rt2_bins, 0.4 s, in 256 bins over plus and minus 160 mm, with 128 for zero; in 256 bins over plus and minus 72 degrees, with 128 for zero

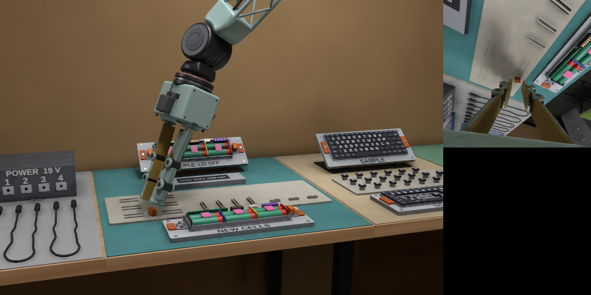R 912 -337 57, 39 15 -91, -35 94 1, 29. Base. Camera 1064 738 421, -26 -93 -24, -96 27 0

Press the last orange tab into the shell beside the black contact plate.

0 133 129 132 121 148 128 213 128 128 128
